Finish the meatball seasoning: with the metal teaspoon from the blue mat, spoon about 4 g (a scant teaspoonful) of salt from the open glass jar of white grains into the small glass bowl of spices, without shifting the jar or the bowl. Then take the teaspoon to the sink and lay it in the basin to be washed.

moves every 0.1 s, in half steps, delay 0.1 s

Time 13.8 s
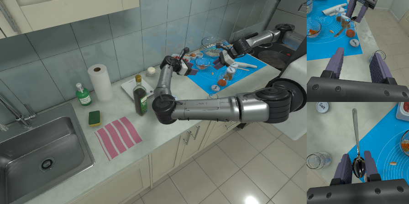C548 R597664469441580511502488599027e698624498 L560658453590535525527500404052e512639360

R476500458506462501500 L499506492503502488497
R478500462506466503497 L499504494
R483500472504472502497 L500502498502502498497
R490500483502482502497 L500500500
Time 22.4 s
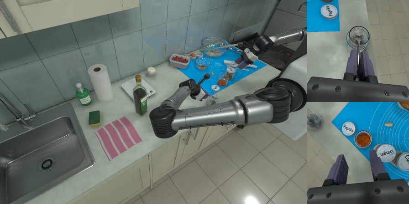C548 R637667475450586502504500600046e740618489 L578685424573563526534499406008e509636341

L489494495511500469500
L490492497511500469500
L490490497511500471500
L490486497509500473500
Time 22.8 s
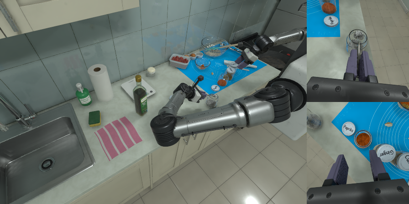C548 R637667475450586502504500600046e740618489 L575684423584545530534499406008e511640335

L494480499508500477500
L498474500506500483500
L501478506503500492500
L501486512
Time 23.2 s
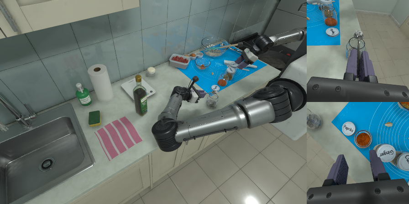C548 R637667475450586502504500600046e740618489 L574679423590528532534500406008e512643332

L499490528500498500500
L498492544500496500500
L497494567500494500500e502510554
L497496585500492500500e503510568
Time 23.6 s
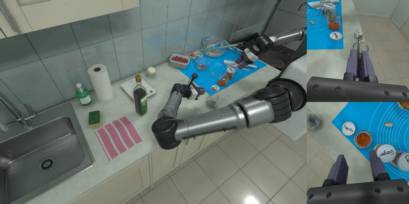C548 R637667475450586502504500600046e740618489 L573677430590528534535499406008e512645339

L496498599500490500500
L497502605500488500500
L497504607500486502500
L497504607500486502500
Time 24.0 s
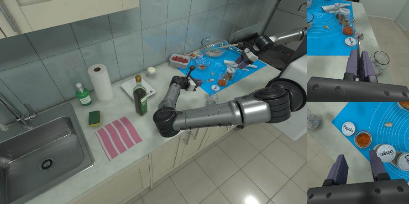C548 R637667475450586502504500600046e740618489 L572677447588528539541499409008e513647352

L497504607500486502500
L497504607500488500500
L497504607498488500500e531500587
L495504607498486502500
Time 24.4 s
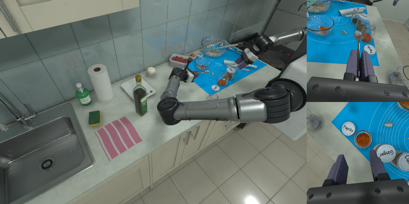C548 R637667475450586502504500600046e740618489 L572678469584529546548499412008e518650369

L495504609500486502500
L497506607500486502500
L500506602500488502500
L504506596498488504500
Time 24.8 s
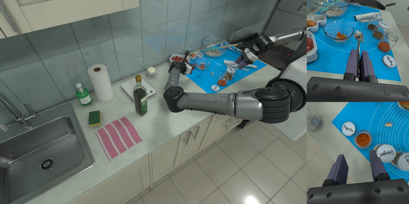C548 R637667475450586502504500600046e740619489 L570679494579530554557499418008e530650392

L514510583497492506500
L527514570495494509500
L534516553493496509500
L534516537493496509500
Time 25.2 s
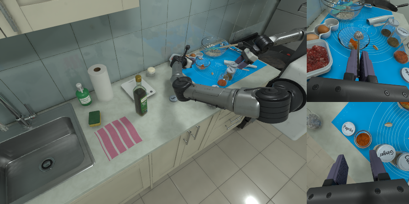C548 R637667475450586502504500600046e740619489 L574681511575534557561499420008e541648406

L527512523495498507500
L518508514496500504500
hold
L504502502500500502500
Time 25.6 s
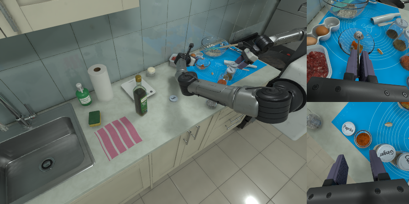C548 R637667475450586502504500600046e740619489 L579683515573539556561499421008e545647410

hold
hold
hold
hold
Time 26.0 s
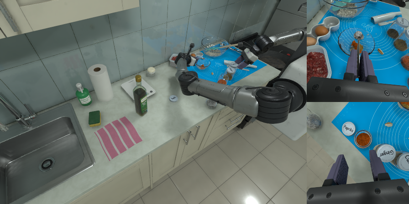C548 R637667475450586502504500600046e740619489 L579683516573540556561499421008e545647410

hold
hold
L502500502495500509500
L506500503490500517500
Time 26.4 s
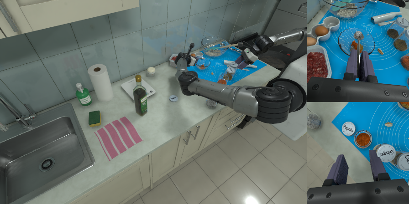C548 R637667475450586502504500600046e740619489 L579683516573540556561499421008e545647410

L511498505487500526500
L513498505483500530500
L513498505481498532500
L513498507481498532500
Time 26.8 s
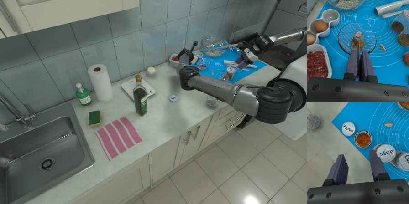C548 R637667475450586502504500600046e740619489 L581683517563559551561502421008e545636415

L515498507481498532500e523434532
L517494506481498532500
L519492508483498532500
L521490510483498532500
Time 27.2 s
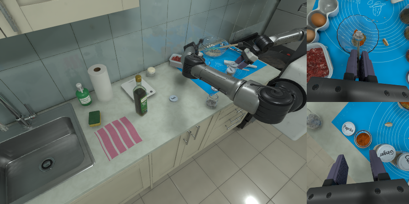C548 R637667475450586502504500600046e740619489 L584683518549576543562505422008e549626420

L521490510483496532500
L521488508481496534500
L521488508481496534500
L523488510483496532500
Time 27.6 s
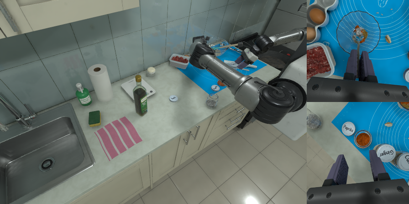C548 R637667475450586502504500600046e740619489 L589680520526591532562510422008e564615429

L521488510483496532500
L521488508483496532500
L519488508485496530500
L515488505488498521500
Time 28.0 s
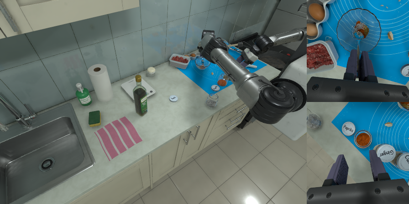C548 R637667475450586502504500600046e740619489 L593678522504598521561514422008e581614434

L504482498495500507500
L491470489503502494500e445470492
L479450476510504481500e391442475
L476436460513504474500
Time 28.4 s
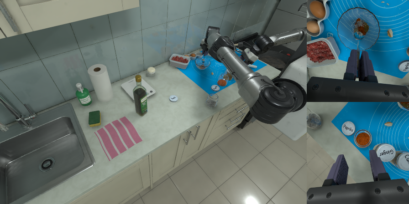C548 R637667475450586502504500600046e740618489 L593673521501598519561515422008e574608432

L477446436511506473500
L483464415508510475500
L485484397504512479500
L488492387502512482500
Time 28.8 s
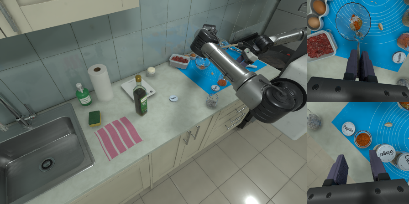C548 R637667475450586502504500600046e740618489 L589664509516595526560511421008e554599423

L488498385502512484500
L488500385502514484500
L488500383502514484500
L488500383500514484500e425496413
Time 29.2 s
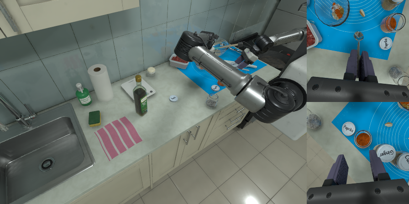C548 R637667475450586502504500600046e740618489 L587663483531591526552507415008e530594403

L488500383500512484500e433500412
L488500385502512484500e436506408
L488500383502512484500
L488500383502514484500
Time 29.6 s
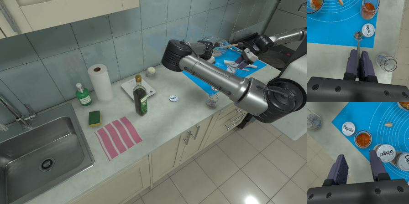C548 R637667475450586502504500600046e740618489 L585663459542587525546503411008e517595384

L488500383500514484500
L488500385501512486500
L487510393501512488500
L485524409501510492500e480526418
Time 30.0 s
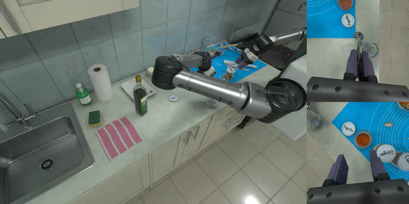C548 R637667475450586502504500600046e740618489 L583662438552582523539501408008e510599367

L486532441500506496500
L489532473498504500500
L493522491
hold
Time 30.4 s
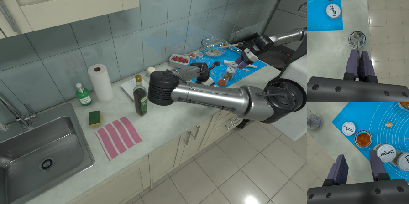C548 R637667475450586502504500600046e740619489 L580668425555581520534500406008e507603355

hold
hold
L504502504495498513500
L508506503492498523500
